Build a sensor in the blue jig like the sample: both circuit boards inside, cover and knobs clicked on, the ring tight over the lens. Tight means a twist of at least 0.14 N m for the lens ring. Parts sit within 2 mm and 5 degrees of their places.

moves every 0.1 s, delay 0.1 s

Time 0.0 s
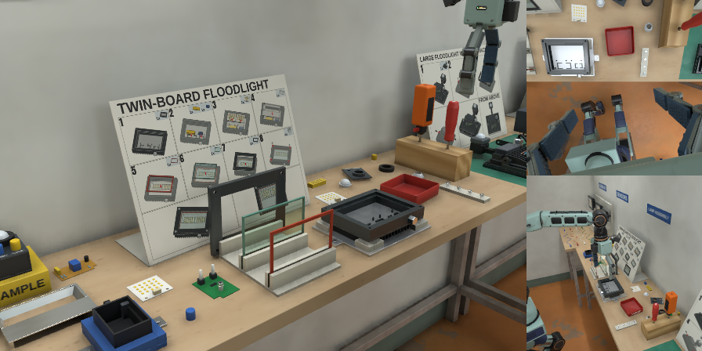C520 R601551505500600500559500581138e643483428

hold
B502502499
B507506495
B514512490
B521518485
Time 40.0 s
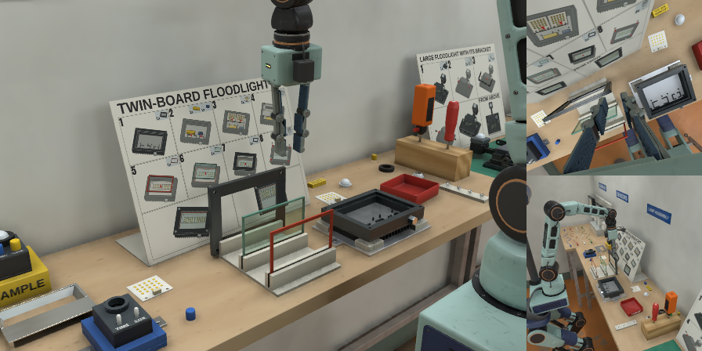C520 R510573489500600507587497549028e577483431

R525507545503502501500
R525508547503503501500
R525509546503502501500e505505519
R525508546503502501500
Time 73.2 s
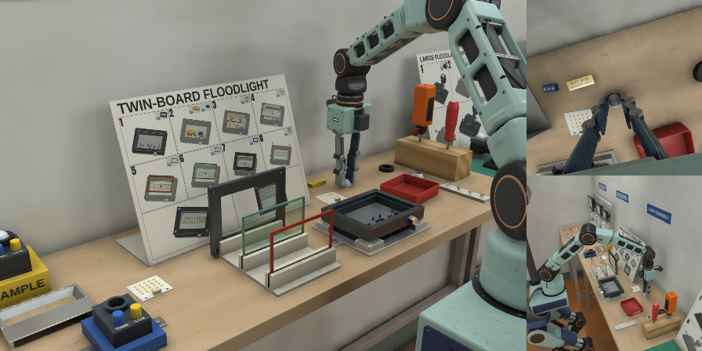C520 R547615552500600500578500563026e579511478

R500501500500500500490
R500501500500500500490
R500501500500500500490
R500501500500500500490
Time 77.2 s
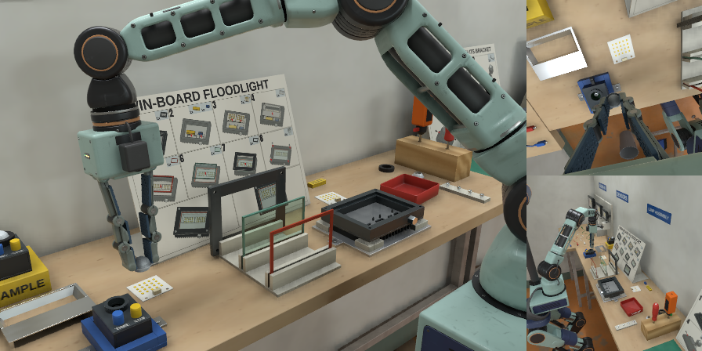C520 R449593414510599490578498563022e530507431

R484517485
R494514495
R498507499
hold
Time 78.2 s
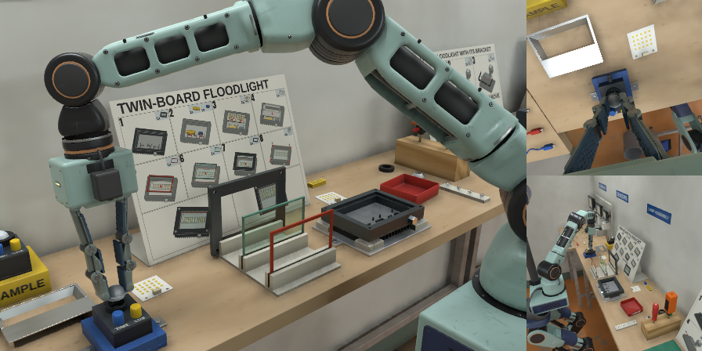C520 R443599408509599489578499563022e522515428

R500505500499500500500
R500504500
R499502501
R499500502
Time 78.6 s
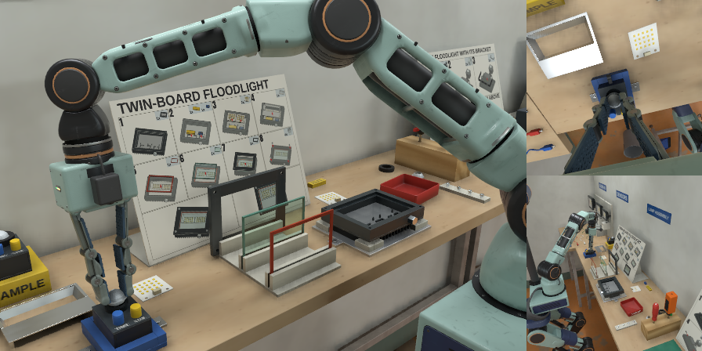C520 R442601408510599487578500563022e521516429

R499500502
R499500501501500501500
R499501500502500501500
R500502499504500503500
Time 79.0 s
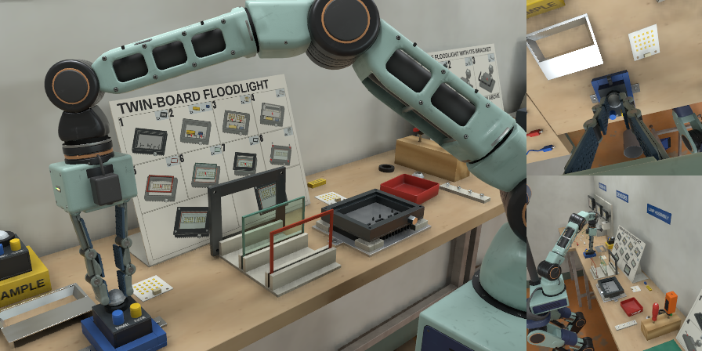C520 R442601408510599488578500563022e521516429

R501503498506500505500
R502501498506500506500e510487496
R502501498505500505500
R501501499503500503500
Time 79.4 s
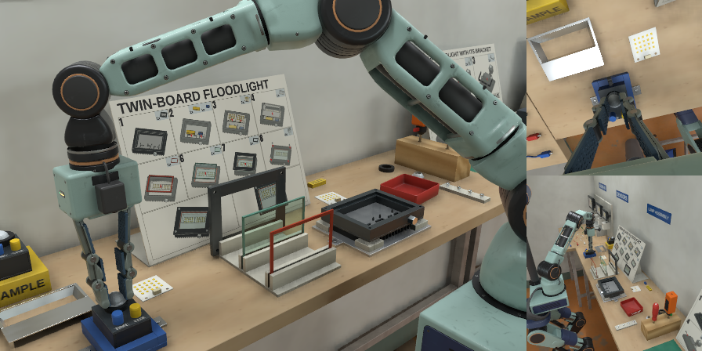C520 R442602408503600496578500563022e524512426

R500502500
R500502500
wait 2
R500500500
R500500500500500499510
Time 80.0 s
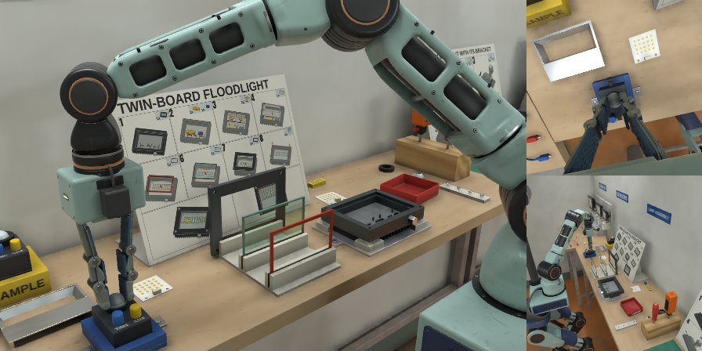C520 R443603408500600498578501563022e525510426

R500500500500500499508
hold
hold
R500498500
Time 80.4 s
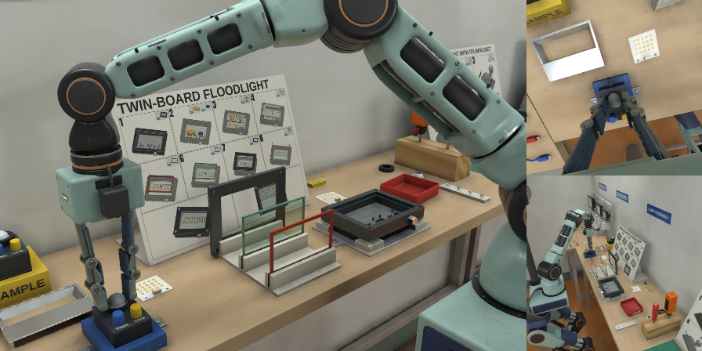C520 R443603408502600498578500563030e525510426

R500489500
R501478501500501501524
R507470508500502500500
R514468517500504500500
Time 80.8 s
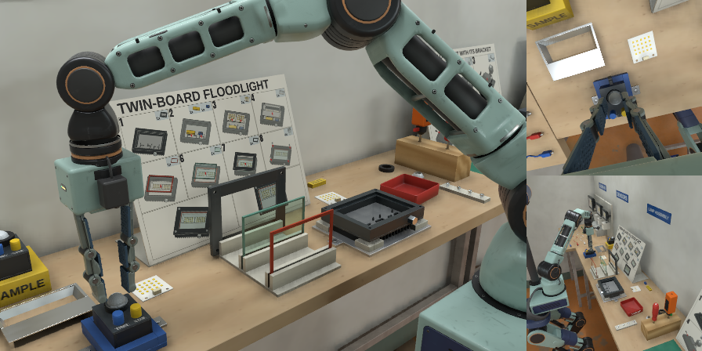C520 R443596408501600498578500562034e528507426

R523474528500506500500
R530482537501508499500
R533486542501509499500
R534487540500509499500
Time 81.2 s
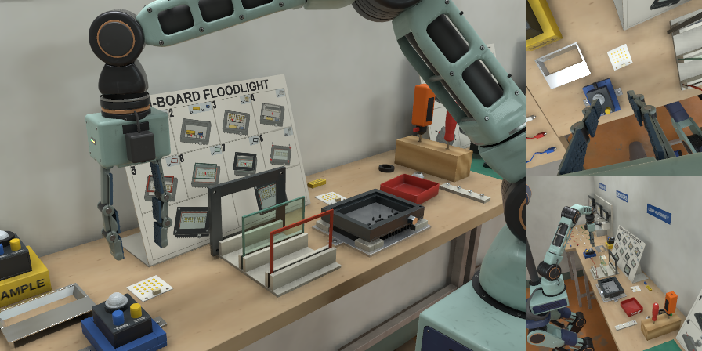C520 R452587419501600499583500555054e538500428

R534487540500509499500
R533487541501509499500
R534486542501509499500
R534486540501509499500
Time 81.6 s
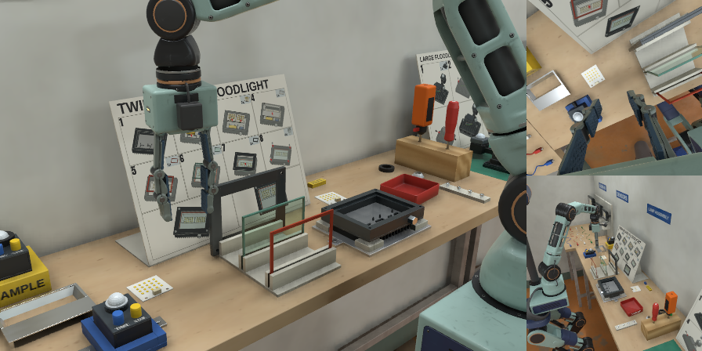C520 R468581437500600499590500543054e553491431

R534487541501509498500
R533489541501509498500
R534491543501509499500
R534492542501509499500
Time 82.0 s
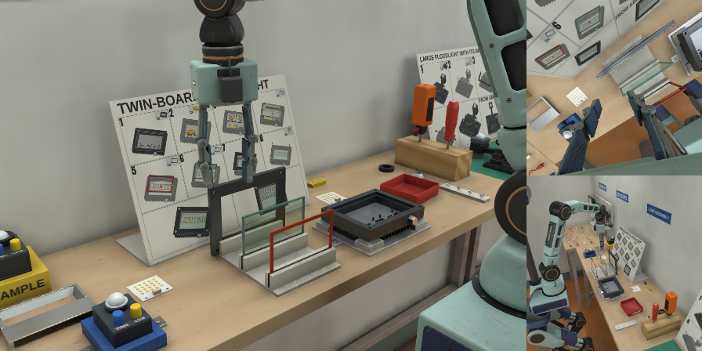C520 R485575458501600500596499529054e566486430

R533494542501509499500
R534496544501509499500
R533498543501509499500
R534500544501509499500
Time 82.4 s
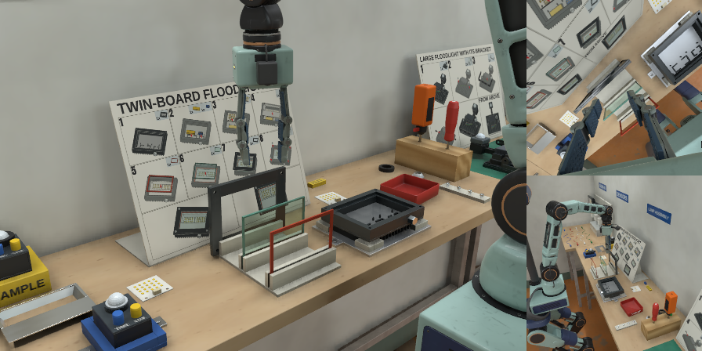C520 R500572476502600501599498515054e572484430

R534504543501509500500
R533506543501509500500
R532509544502509499500e505503515
R532511544502509499500
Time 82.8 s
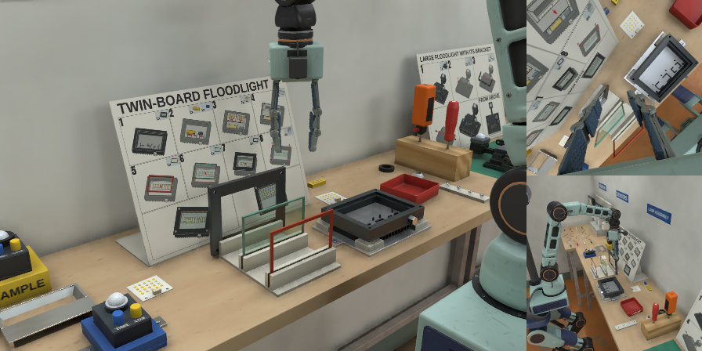C520 R513573493502600501600498503054e574485433

R532513543501509500500
R531513543501509500500
R531514542502509500500
R531515543502509500500
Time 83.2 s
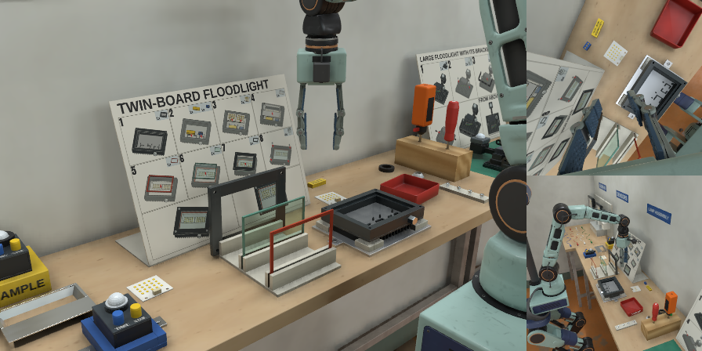C520 R529580514503600502599498487054e575488444

R532514543501510500500
R532515543501509500500
R531514542502509500500
R531514542502509500500
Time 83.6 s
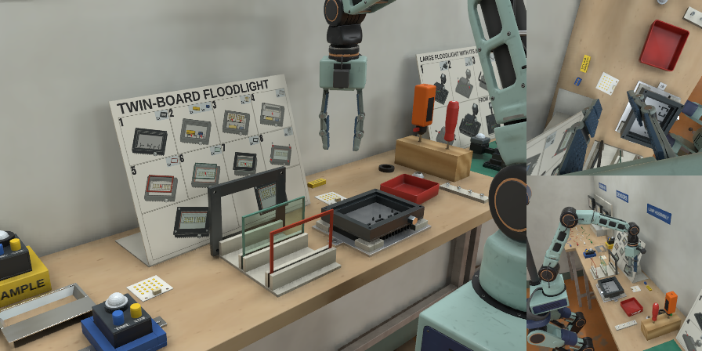C520 R541585531503600502597498475054e576492452

R531514543502509500500
R532515544502509500500
R531515543501509500500
R531514542501509500500
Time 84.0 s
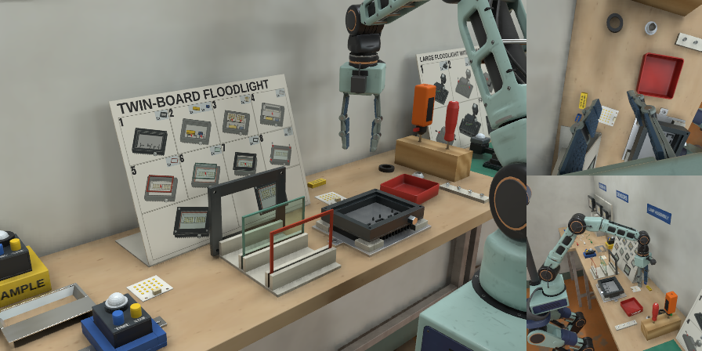C520 R557593552503600504592499460054e577502469

R532514543502509500500
R531514542502509500500
R530514542502509500500
R528515539502508500500
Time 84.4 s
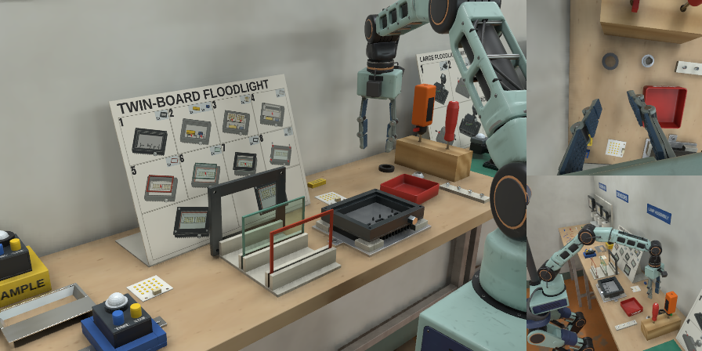C520 R571599571503600504585499447054e581517484

R521515528502506500500
R513514517
R504508508501501499500
hold
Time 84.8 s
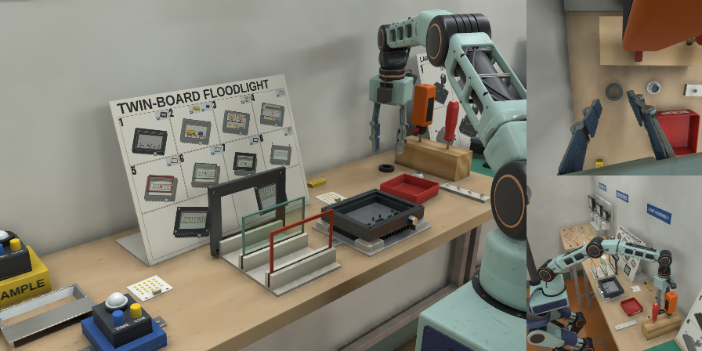C520 R579604581504600505581500442054e583527490

R500500500
hold
R500501500
R500507500
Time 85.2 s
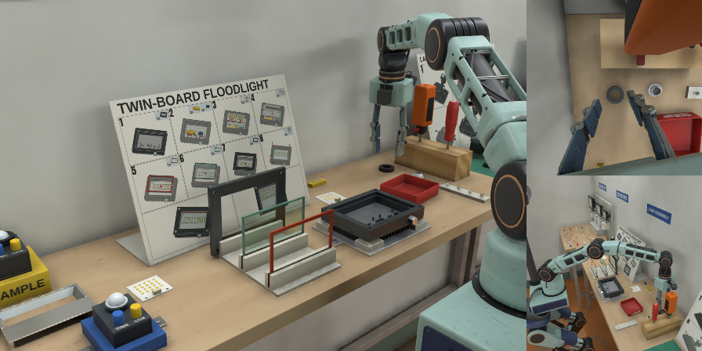C520 R579605582504600505581500441054e583528490

R500515499
R500519499
R500519499
R500516500
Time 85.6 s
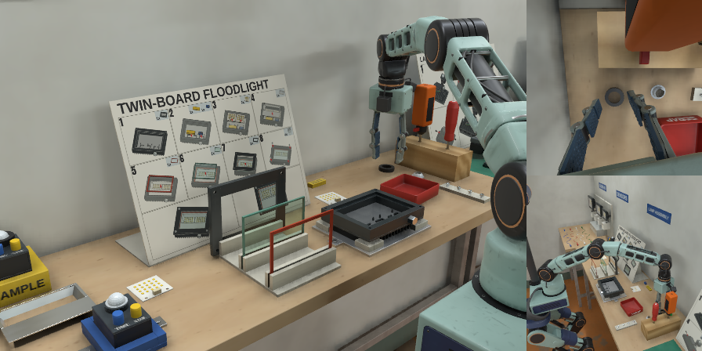C520 R579611581505600505581499441054e583528491

R500512500
R500505500
hold
hold
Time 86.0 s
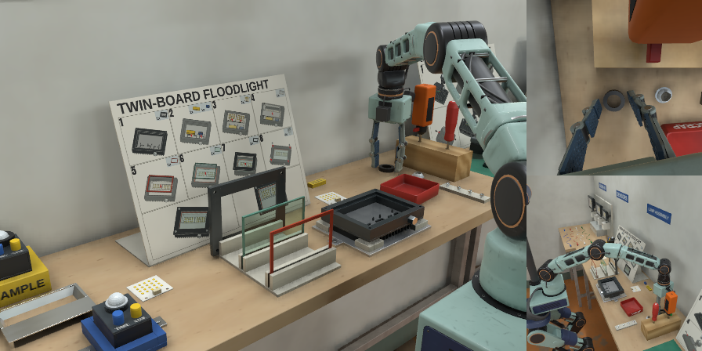C520 R579616581505600505581499441054e582530491

R500500500500500501460
R500500500500500501460
R500500500500500500460
R500500500500500500460
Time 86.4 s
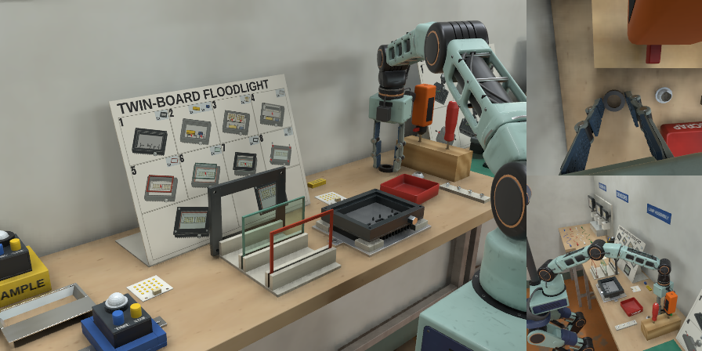C520 R579616581504600505581500441040e583529491

R500500500500500500490
R501500500500500500490
R500494500500500500490
R500484499
